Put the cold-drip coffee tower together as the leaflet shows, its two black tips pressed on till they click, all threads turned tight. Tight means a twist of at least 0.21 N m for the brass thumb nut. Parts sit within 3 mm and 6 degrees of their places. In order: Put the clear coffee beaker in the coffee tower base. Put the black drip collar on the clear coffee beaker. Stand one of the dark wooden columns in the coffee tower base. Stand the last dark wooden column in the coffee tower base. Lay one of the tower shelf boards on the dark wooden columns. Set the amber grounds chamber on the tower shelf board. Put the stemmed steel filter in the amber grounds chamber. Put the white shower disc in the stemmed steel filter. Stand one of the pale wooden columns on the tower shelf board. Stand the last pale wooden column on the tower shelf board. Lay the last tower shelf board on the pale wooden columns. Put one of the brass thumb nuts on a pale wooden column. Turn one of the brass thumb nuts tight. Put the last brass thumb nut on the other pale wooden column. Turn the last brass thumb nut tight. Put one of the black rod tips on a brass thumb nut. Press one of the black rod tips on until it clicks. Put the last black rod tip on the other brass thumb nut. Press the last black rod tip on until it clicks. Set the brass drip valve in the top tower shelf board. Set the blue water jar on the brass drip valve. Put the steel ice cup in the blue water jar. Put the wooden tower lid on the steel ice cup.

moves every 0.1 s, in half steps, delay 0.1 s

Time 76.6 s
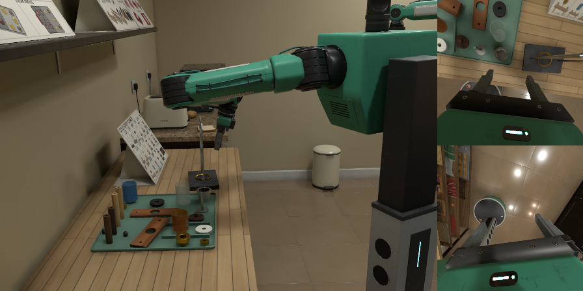C516 R690552721500600499590500544110e764493665 L494621656471596500501501600074e469549575

L408564449502500514500
L415564452499500513500
L429560465501500510500
L446556477502500508500
L468544488
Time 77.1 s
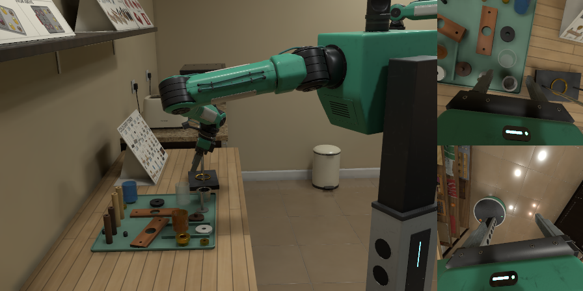C516 R690552721500600499590500544110e764493665 L471639644460592500501500600074e470550563

L483530496
L494514500
hold
L501498498
hold
